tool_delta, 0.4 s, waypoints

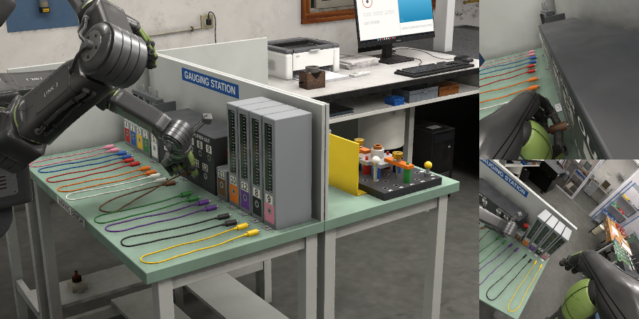R -252 269 1461, 0 100 0, 85 0 53, 96, tips 15 -12 123, 21 106 124, 4 106 125, -13 107 122, -28 104 102. L -152 676 1919, 36 89 28, 58 2 -82, 1, tips 16 -36 105, 18 -58 107, 6 -45 63, -10 -43 56, -22 -42 51. Base. Camera 710, -1 31 95, 100 3 0

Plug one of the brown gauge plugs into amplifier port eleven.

R500502501500500500500 L512499504500501500499t503482491i504518489m500500501r501501500l501501500 B500500500
